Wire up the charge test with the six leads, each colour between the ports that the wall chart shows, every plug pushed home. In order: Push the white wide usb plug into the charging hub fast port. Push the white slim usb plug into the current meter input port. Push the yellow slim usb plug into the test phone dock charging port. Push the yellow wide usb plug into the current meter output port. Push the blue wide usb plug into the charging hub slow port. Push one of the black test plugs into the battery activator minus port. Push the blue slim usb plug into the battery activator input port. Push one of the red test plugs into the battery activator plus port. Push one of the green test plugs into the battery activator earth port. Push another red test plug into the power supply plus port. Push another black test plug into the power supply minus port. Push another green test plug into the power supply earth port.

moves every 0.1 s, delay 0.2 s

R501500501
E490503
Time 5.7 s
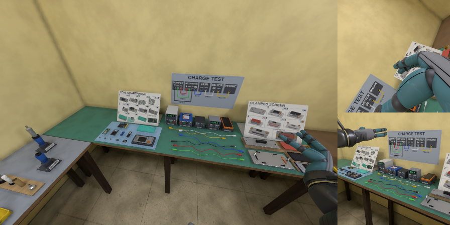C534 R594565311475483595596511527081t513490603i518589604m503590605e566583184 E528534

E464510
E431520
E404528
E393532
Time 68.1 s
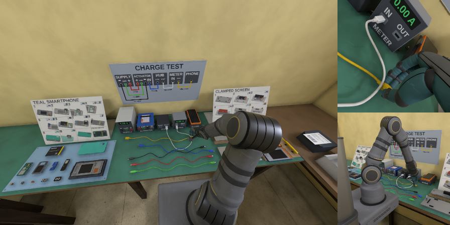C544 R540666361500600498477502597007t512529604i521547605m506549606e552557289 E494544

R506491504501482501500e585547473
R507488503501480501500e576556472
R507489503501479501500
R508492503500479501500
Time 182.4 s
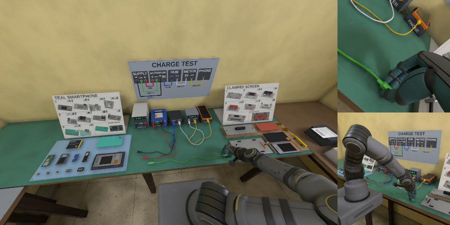C544 R586670329500600500489500599007t513529605i520548605m505548605e580570248 E494544

Rt503526488i498487495m499488494
hold
hold
hold
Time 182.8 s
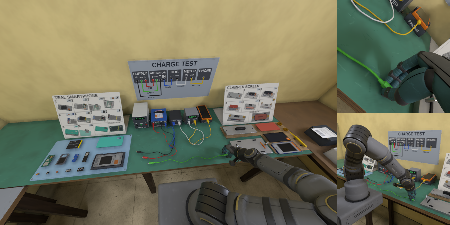C544 R586670329500600500489500599006t513530604i520548605m504548605e580570248 E494544

hold
hold
R500501501
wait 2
Rt504525488i497486494
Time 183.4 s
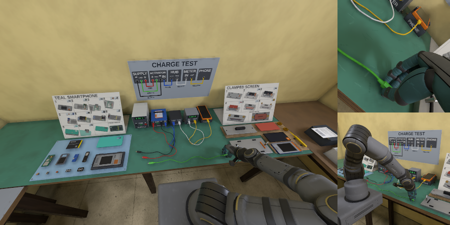C544 R586670330500600500489500599006t513530604i521548605m504548605e580570248 E494544

hold
hold
Ri497489495
R499501501
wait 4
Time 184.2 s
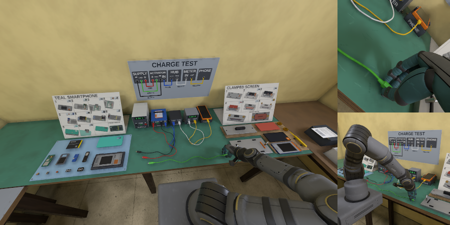C544 R586670330500600500489500599006t513530604i521548605m504548605e580570248 E494544

R499492501
R497483501500499500500
R494471501500496500500
R489465502500491500500
R476463506500486500500e485491488
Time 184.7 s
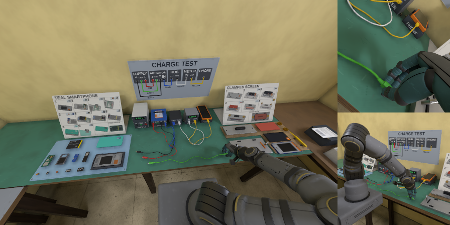C544 R585665330500600500487500599006t513530604i521549605m504548605e577568246 E494544

R463466510500481500500e489493495
R450477514500479501500e496495505
R444489517500477501500
R440497519500477501500
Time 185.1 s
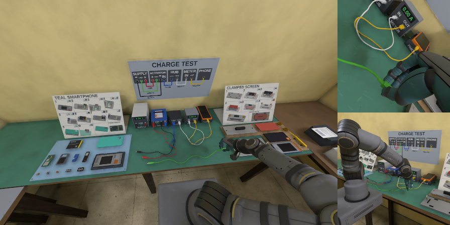C544 R573653333501600500466500594006t513530604i521549605m504548605e572565244 E494544

R439499520500477501500
R440500520500478501500
R440500519500478500500
R440500519501478500500
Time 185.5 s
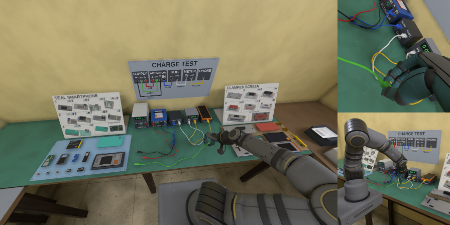C544 R551652340500600499440501580006t513530604i521549605m504548605e575565254 E494544

R439500519501477501500
R440500520500477501500
R440500520500478501500
R440499519500478500500
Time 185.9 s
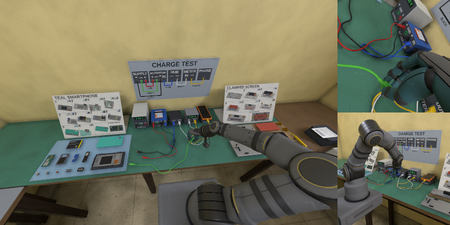C544 R528652347500600500419500559006t513530604i521549605m504548605e577566271 E494544

R440499519501478500500
R440500519500478501500
R440500520500478501500
R441501521500478501500
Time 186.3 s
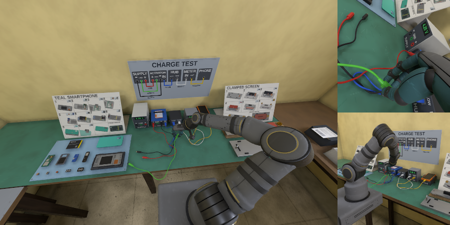C544 R506652354501600500406501533006t513530604i521549605m504548605e572570291 E494544

R443503524501478500500
R451510530501478500500
R462516535501479500500
R476520537501483501500
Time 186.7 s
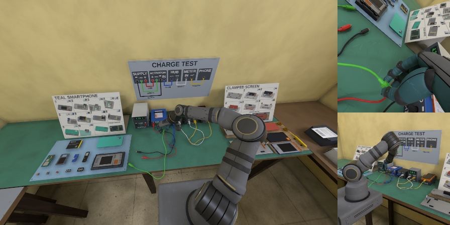C544 R485653363500600499400501505006t513530604i521549605m504548605e562580311 E494544

R487519534501488501500
R494515528501493500500
R497510521
R499505512
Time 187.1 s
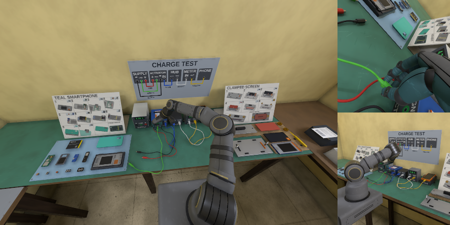C544 R478660375500600499401500487006t514530604i521549605m504548605e551595323 E494544

R500501505
Rm500490495
hold
hold
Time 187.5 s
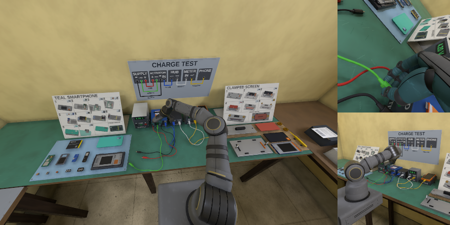C544 R477662378500600500401500486006t514530604i521549605m504548605e548597324 E494544

R500499503500498500500
R500499506500496500500t502525488
R499499508500496500500
R499500507
R500500506
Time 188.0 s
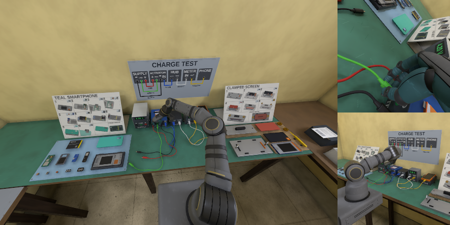C544 R477661380500600500402500483006t513530604i521549605m504548605e546599325 E494544

R500500505
R500500504
hold
hold
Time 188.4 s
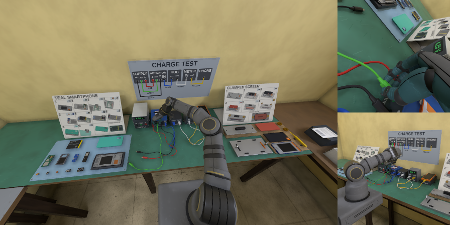C544 R477661382500600500402500482006t515531604i521550605m504548605e544600326 E494544

hold
R501500504
R501500507
R501500508
R501500509
R501500509
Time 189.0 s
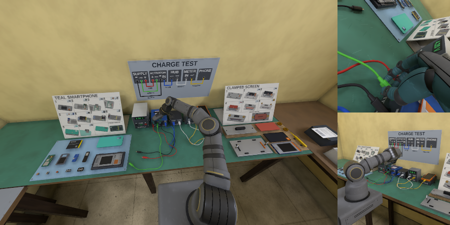C544 R477661383500600500402500482006t516531604i521550606m504548605e543601326 E494544

R501500509
R502501508502501501500
R502501508503501501500
R502501508504501501500
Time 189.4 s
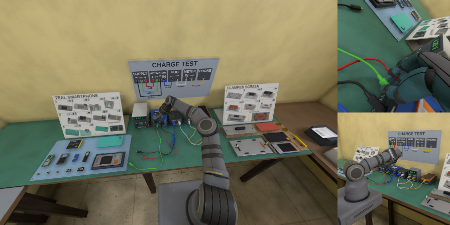C544 R477661384500600499402500481005t518532604i522551606m504548605e542602327 E494544

R501500508504501500500
Rt495524488
R501500507
R501500505
